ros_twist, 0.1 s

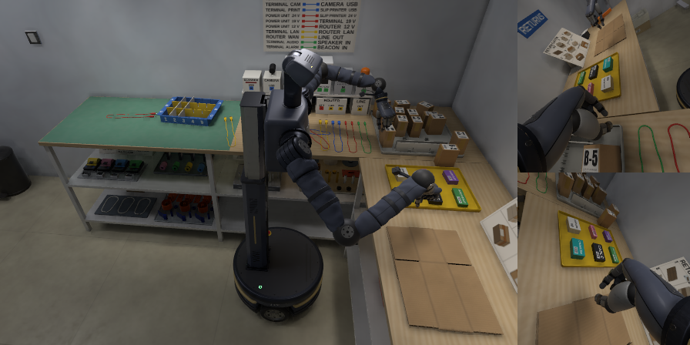R 569 -210 154, 5 3 -100, 62 79 5, 4, tips 16 33 125, 16 60 126, 6 44 74, -10 40 66, -21 39 60. L 505 338 155, 2 -4 -100, -40 92 -5, 3, tips 15 -33 125, 16 -60 125, 7 -43 74, -10 -41 66, -21 -39 60. Base. Camera 88 -1247 1091, -11 77 -62, 99 12 -3

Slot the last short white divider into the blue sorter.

right_twist: {linear: {x: 0.000, y: 0.000, z: 0.000}, angular: {x: 0.00, y: 0.00, z: 0.00}}
right_gripper: {position: 0.004}
right_thumb: {thumb_x: 0.000, thumb_y: 0.000, thumb_z: 0.000}
right_index: {index_x: 0.000, index_y: 0.000, index_z: 0.000}
right_middle: {middle_x: 0.000, middle_y: 0.000, middle_z: 0.000}
right_ring: {ring_x: 0.000, ring_y: 0.000, ring_z: 0.000}
right_little: {little_x: 0.000, little_y: 0.000, little_z: 0.000}
left_twist: {linear: {x: 0.000, y: 0.000, z: 0.000}, angular: {x: 0.00, y: 0.00, z: 0.00}}
left_gripper: {position: 0.004}
left_thumb: {thumb_x: 0.000, thumb_y: 0.000, thumb_z: 0.000}
left_index: {index_x: 0.000, index_y: 0.000, index_z: 0.000}
left_middle: {middle_x: 0.000, middle_y: 0.000, middle_z: 0.000}
left_ring: {ring_x: 0.000, ring_y: 0.000, ring_z: 0.000}
left_little: {little_x: 0.000, little_y: 0.000, little_z: 0.000}
cmd_vel: {linear: {x: 0.019, y: 0.000}, angular: {z: -0.01}}
